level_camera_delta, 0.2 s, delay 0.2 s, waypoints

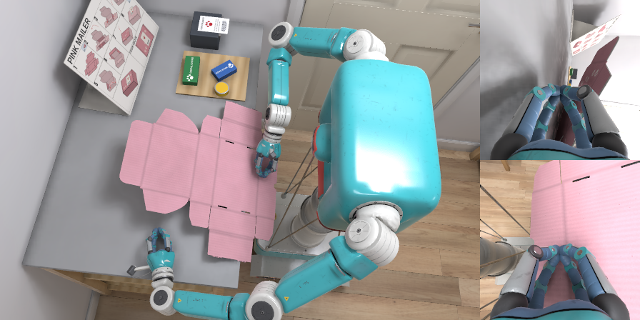R 140 1265 528, -17 74 -64, -68 38 62, 2, tips 0 -8 122, 7 0 123, 0 8 122, -8 0 121. L -193 1228 310, -20 21 96, -73 -69 0, 3, tips 0 8 122, 7 0 123, 0 -8 122, -8 0 122. Base. Camera 2115, 4 91 41, 100 -5 0

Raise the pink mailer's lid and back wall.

R500501500500501499498t500503499i496500497m500497498r502500499 L500500500499500501498t500497498i495500497m500503498r504500498 B500500500
